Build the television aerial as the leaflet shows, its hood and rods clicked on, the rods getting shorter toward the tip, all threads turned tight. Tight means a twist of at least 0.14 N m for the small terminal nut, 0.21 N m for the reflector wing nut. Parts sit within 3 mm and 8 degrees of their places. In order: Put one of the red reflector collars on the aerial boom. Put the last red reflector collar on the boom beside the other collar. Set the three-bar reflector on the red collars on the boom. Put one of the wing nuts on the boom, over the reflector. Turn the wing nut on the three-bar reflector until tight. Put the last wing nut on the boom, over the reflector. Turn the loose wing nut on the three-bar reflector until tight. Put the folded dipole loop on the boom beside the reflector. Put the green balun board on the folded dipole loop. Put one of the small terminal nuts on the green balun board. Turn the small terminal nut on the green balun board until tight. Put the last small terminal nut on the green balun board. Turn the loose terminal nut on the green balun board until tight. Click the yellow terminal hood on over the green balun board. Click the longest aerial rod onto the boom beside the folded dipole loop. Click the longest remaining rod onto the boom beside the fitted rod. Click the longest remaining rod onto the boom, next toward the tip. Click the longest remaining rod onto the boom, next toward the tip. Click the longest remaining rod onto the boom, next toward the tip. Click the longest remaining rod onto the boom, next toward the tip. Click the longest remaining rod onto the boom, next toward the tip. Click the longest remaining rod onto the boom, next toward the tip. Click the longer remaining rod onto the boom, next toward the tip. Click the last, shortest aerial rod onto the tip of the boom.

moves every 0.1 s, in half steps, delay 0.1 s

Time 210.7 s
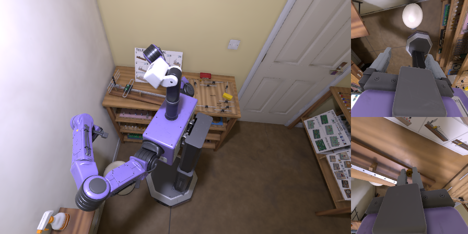C556 R469778524501600500587499550018e474664465 L402730354500600500541500591094e436663278

R331486483500430503500
R329486484501430501500
R329486484501430501500
R331486483501430501500
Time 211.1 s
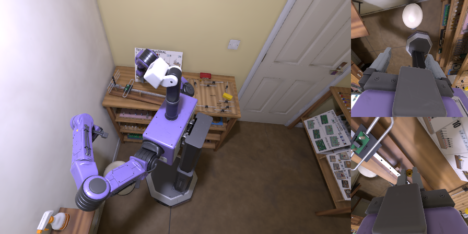C556 R439776521501600500557500582018e467670460 L402730354500600500541500591094e436663278

R340490485499434501500
R359494486499440501500e473564512
R397510491500458503500
R434524495501474501500
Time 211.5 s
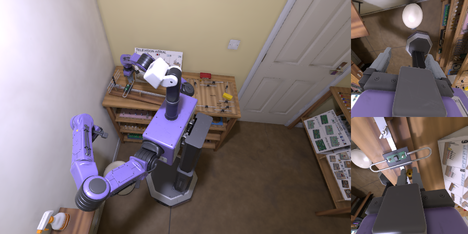C556 R418775519501600500530500595018e464677462 L402730354500600500541500591094e436663278

R468528498
R486520500
hold
hold
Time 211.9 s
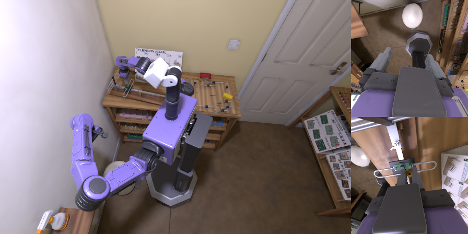C556 R411778519500600500522500598018e461684463 L402730354500600500541500591094e436663278

R500502500
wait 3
R501504501
R501508501
R500512500
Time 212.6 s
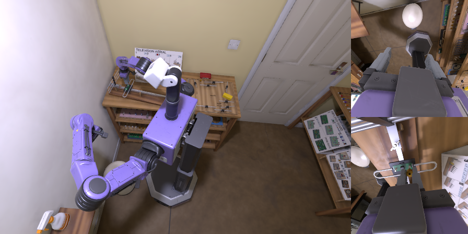C556 R411779519500600500522500597018e461685463 L402730354500600500541500591094e436663278

R500514500
R500514500
R500514500
R501516499
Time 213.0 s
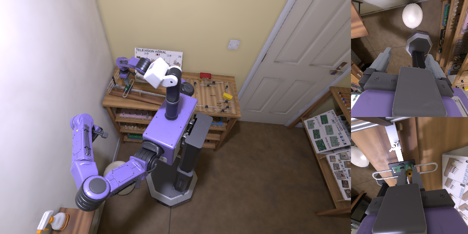C556 R411781519500600500522500598018e461686463 L402730354500600500541500591094e436663278

R501520499
R501518499
R500514500
R500508500
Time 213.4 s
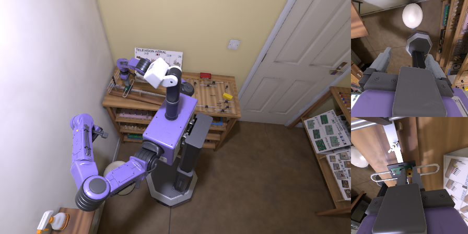C556 R411784519500600500522500598018e460688464 L402730354500600500541500591094e436663278

hold
hold
R500502500500500500511
hold
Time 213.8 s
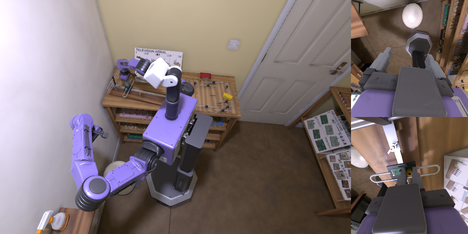C556 R411784519500600500522500597023e460688464 L402730354500600500541500591094e436663278

hold
R500502500
hold
R500500500
R500496500
hold
R500496500500500500487
hold
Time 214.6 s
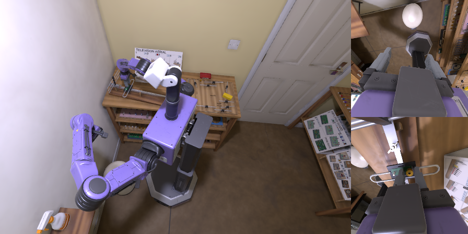C556 R411784519500600500522500597029e460688464 L402730354500600500541500591094e436663278

hold
hold
hold
R500498500500500500496
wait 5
R501496501
hold
hold
R501498501500544500500
R501498501500588500500
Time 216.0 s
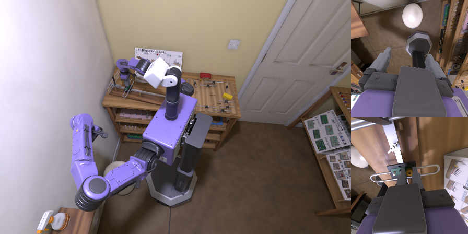C556 R411784519500600500523500597018e460688464 L402730354500600500541500591094e436663278

R500500500500626500500
R500500500500640500500e489512483
R500500500500644500500
R500500500500644500500
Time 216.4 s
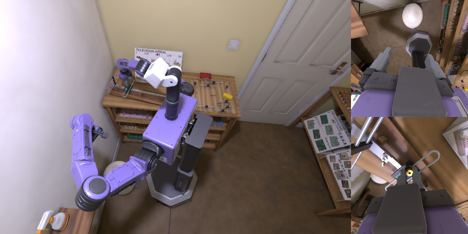C556 R411784519500600500576500565018e460689463 L402730354500600500541500591094e436663278

R503500500500646500500
R500500500500646500500
R500500500500646500500e490512484
R500500500500646500500
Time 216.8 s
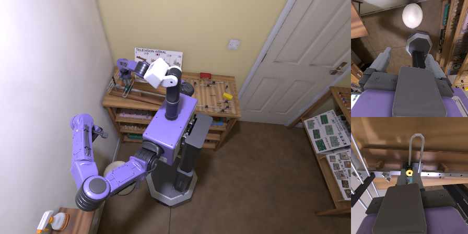C556 R411784519500600500600500491018e458690461 L402730354500600500541500591094e436664278

R500500500500646500500
R500500500500646500500
R500500500500646500500
R501500501500646500500e495510489
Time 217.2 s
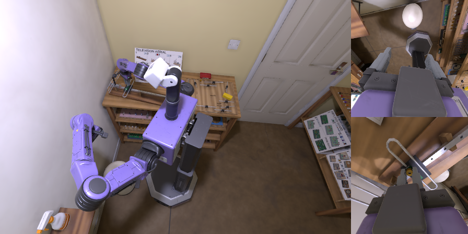C556 R411784519500600500556500417018e457692458 L402730354500600500541500591094e436663278

R501500501500646500500
R500500500500640500500
R500500500501602499500
R500500500501560499500
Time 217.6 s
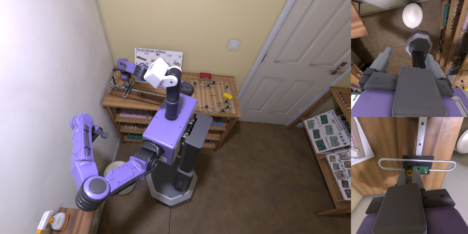C556 R411784519500600500491500400018e456693457 L402730354500600500541500591094e436664278

hold
R500500500500508500500
hold
hold
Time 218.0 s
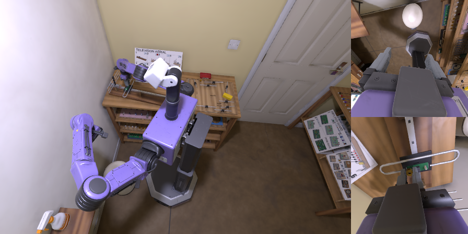C556 R411784519500600500474500403018e456693457 L402730354500600500541500591094e436664278

hold
hold
R501498501500500500511
hold
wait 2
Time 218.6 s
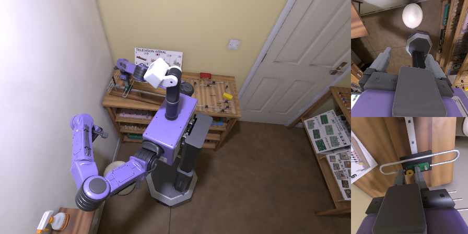C556 R412784519500600500474500403029e456693457 L402730354500600500541500591094e436664278

R500500500500474500500
R500500500500430500500e501498499
R500500500500386500500
R501500499500358500500
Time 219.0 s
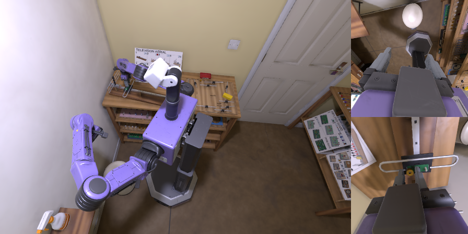C556 R412784519500600500493500400029e456693457 L402730354500600500541500591094e436664278

R500500500500348500500e504492507
R500498500500344500500
R500498500500342500500
R499498499500342500500e506490509
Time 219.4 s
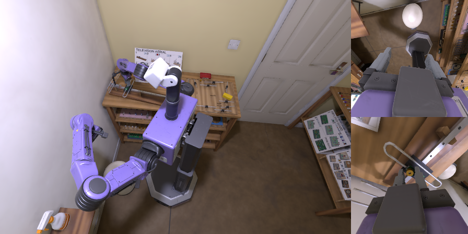C556 R412784519500600500568500426029e457692458 L402730354500600500541500591094e436663278

R500500500500342500500
R501500499500344500500
R501500499500344500500
R500500500500344500500e507492513
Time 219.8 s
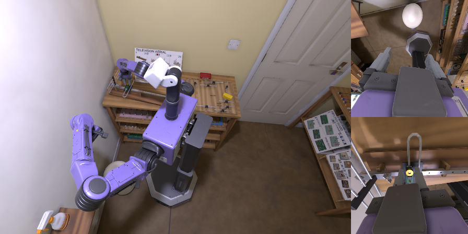C556 R412784519500600500600500503029e458690460 L402730354500600500541500591094e436663278

R500498500500342500500
R500500500500342500500
R500500500500342500500
R500500500500342500500e510492516
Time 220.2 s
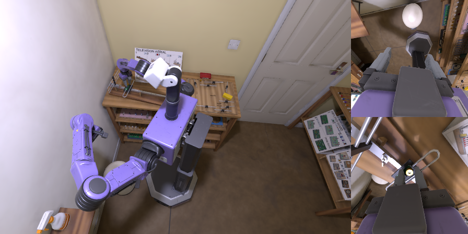C556 R412784519500600500564500577029e459689462 L402730354500600500541500591094e436663278

R500498500500342500500
R500498500500344500500
R500500500500344500500
R500500500500344500500
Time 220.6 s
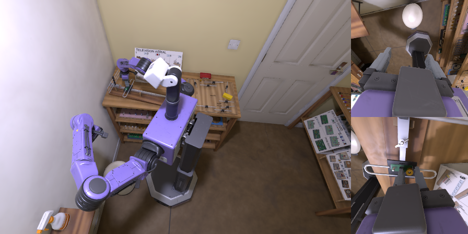C556 R412784519500600500473500596029e462687466 L402730354500600500541500591094e436663278

R500500500500342500500e514492520
R500498500500342500500
R500498500501342501500
R500500500501344501500
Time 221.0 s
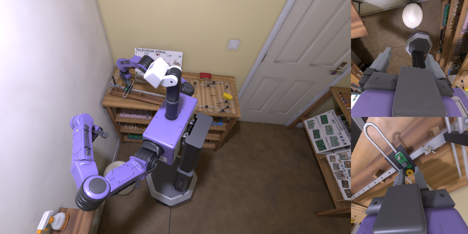C556 R412784519500600500415500552029e463686469 L402730354500600500541500591094e436663278

R500500500501344501500
R500500500500344500500e518496524
R500498500500368500500
R500498500500414500500
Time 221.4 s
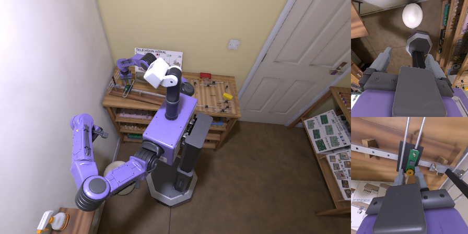C556 R411784519500600500407500462029e467684474 L402730354500600500541500591094e436663278

R500500500500458500486
hold
hold
hold
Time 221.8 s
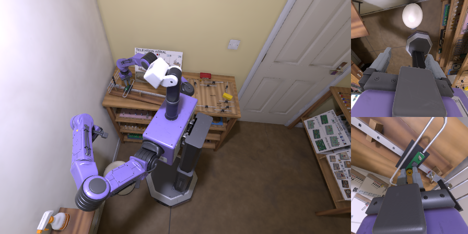C556 R411784519500600500416500446018e468684474 L402730354500600500541500591094e436663278

hold
R500500500500500500496
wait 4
R500502500
hold
hold
R500502500500548500500
R500502500500596500500
R500502500500636500500
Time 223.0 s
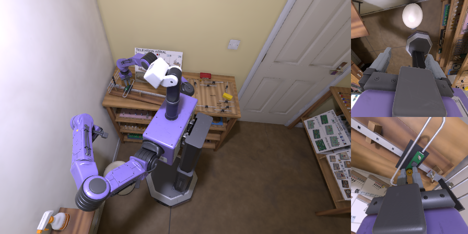C556 R411784519500600500407500462018e467684474 L402730354500600500541500591094e436663278

R500502500500652500500e479506470
R500502500500658500500
R500502500500658500500
R500502500500660500500
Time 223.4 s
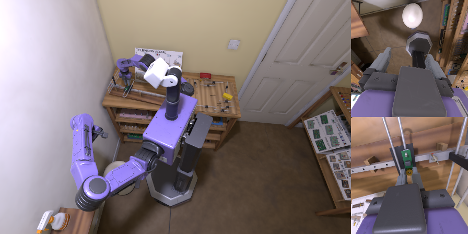C556 R411784519500600500406500533018e465685471 L402730354500600500541500591094e436663278

R500502500499660499500
R500502500499660499500e482514473
R500502500499658499500
R500502500500658500500
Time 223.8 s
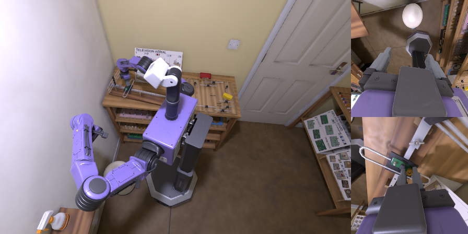C556 R411784519500600500464500593018e462686467 L402730354500600500541500591094e436663278

R500502500501658499500
R500502500500660500500
R501502501500660500500e486514480
R501502501500660500500
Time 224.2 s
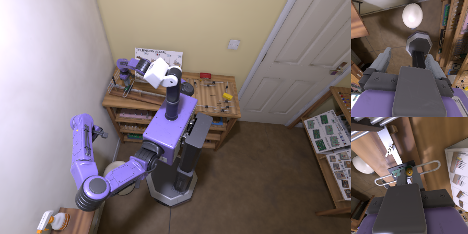C556 R411784519500600500548500588018e460688463 L402730354500600500541500591094e436663278

R500502500500660500500
R500502500500660500500
R500502500500658500500
R500502500500658500500e492512486
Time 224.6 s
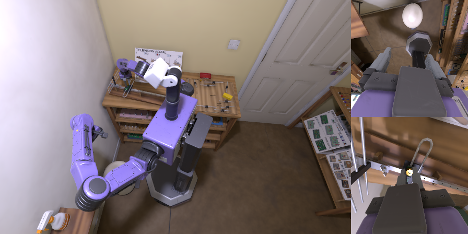C556 R411784519500600500598500521018e458690461 L402730354500600500541500591094e436663278

R500502500500658500500
R501502501500660500500
R501502501500660500500e492514486
R501502501500660500500
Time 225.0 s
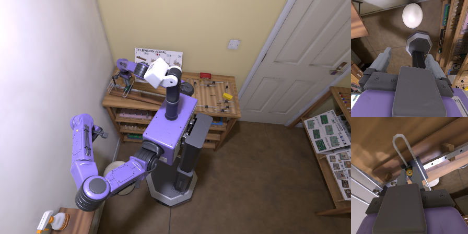C556 R411784519500600500579500439018e457691459 L402730354500600500541500591094e436663278

R501502501500660500500
R500502500500660500500
R500502500500652500500
R500502500500612500500e494510494
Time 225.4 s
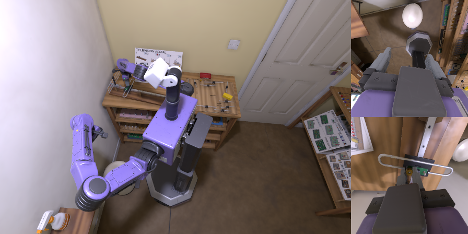C556 R411784519500600500495500400018e456693457 L402730354500600500541500591094e436663278

hold
hold
hold
hold
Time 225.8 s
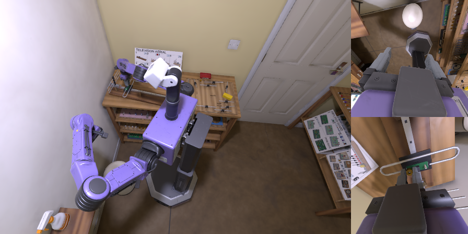C556 R411784519500600500467500406018e456694456 L402730354500600500541500591094e436663278

hold
R501502501500500500511
hold
hold
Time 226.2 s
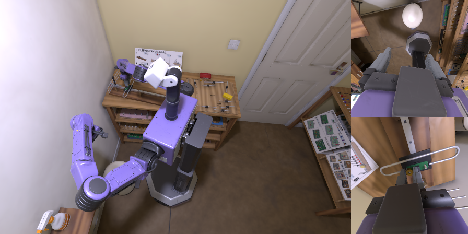C556 R412784519500600500467500406029e456694456 L402730354500600500541500591094e436663278

R500500500
R500500500500492500500
R499498499500452500500
R499498499500404500500
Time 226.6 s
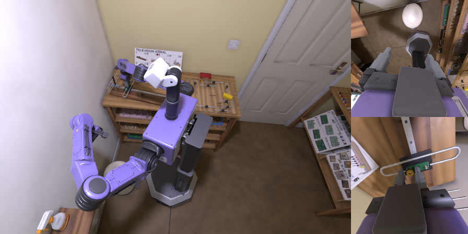C556 R412784519500600500472500404029e456694457 L402730354500600500541500591094e436663278

R500498500500366500500e503494506
R501500501500350500500
R501500501500344500500
R500500500500342500500
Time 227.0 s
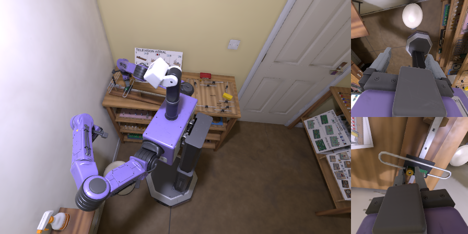C556 R412784519500600500535500406029e456693457 L402730354500600500541500591094e436663278

R500498500500340500500e506490509
R499500499500340500500
R500498500500342500500
R500500500500342500500
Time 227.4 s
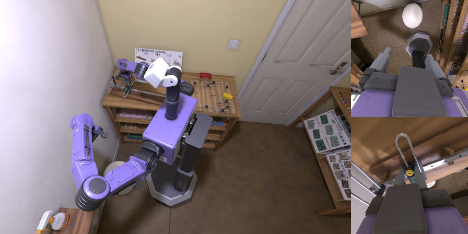C556 R411784519500600500594500466029e457691459 L402730354500600500541500591094e436663278

R500500500500342500500e508490511
R501500499500340500500
R501500499500340500500
R500498500500340500500e508490514
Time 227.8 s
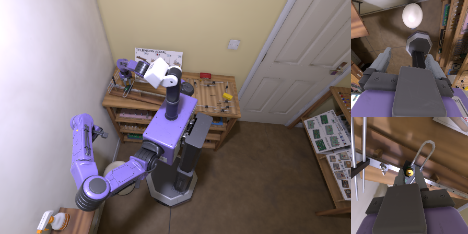C556 R411784519500600500587500549029e458690461 L402730354500600500541500591094e436663278

R500500500500342500500
R500500500500342500500
R500500500500342500500
R500500500500340500500e511492517
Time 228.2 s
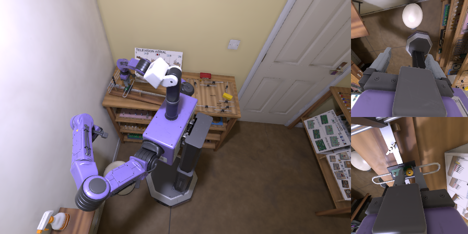C556 R411784519500600500519500598029e460688464 L402730354500600500541500591094e436663278

R500498500500340500500
R500500500500340500500
R500498500500342500500
R500500500500342500500
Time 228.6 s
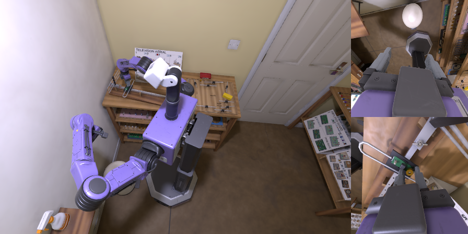C556 R411784519500600500437500578029e462687467 L402730354500600500541500591094e436663278

R500498500500342500500e515492521
R500500500500342500500
R500500500500342500500
R500500500500348500500
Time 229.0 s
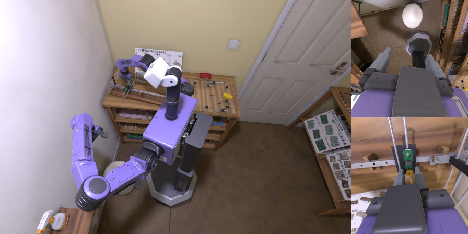C556 R412784519501600500400501504029e465685471 L402730354500600500541500591094e436663278

R500498500500388503500
R500498500500436503487
hold
R500500500500492500500
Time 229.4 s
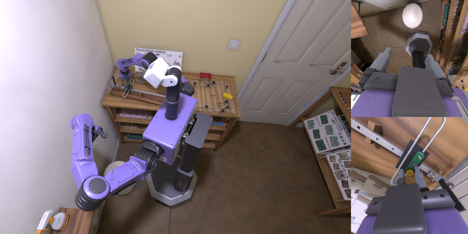C556 R411784519500600500415500448018e467684474 L402730354500600500541500591094e436663278

R500500500500498500496
hold
hold
R500500500500548500500
R500500500500596500500e483504477
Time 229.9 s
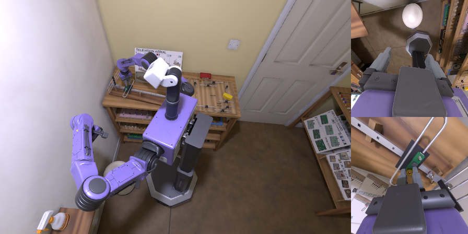C556 R411784519500600500416500446018e468684475 L402730354500600500541500591094e436663278

R500500500500636500500
R501500499499652499500
R500500500499656499500
R500500500499658499500
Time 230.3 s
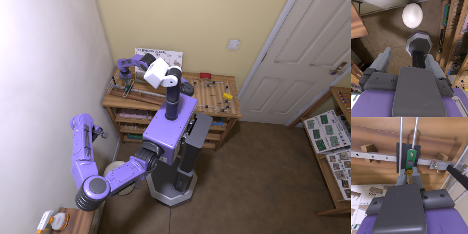C556 R411784519499600500400499503018e465685471 L402730354500600500541500591094e436664278

R500500500501660499500e479510473
R500500500501660499500
R500500500501660499500
R500500500500658500500e483512474
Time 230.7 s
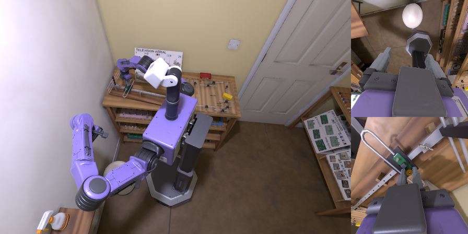C556 R411784519500600500446500584018e462687466 L402730354500600500541500591094e436663278

R500500500500658500500
R500500500500658500500
R500500500500660500500
R500500500500660500500
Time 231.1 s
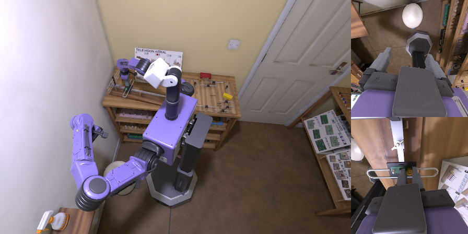C556 R411784519500600500528500596018e460688463 L402730354500600500541500591094e436664278

R500500500500660500500e488514481
R500500500500660500500
R500500500500660500500
R500500500500658500500
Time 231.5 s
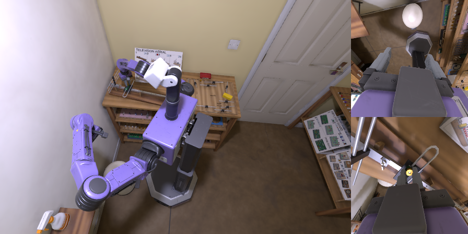C556 R411784519500600500591500540018e458690461 L402730354500600500541500591094e436664278

R500500500500658500500
R501500501500658500500e492512486
R501500501500660500500
R501500501500660500500
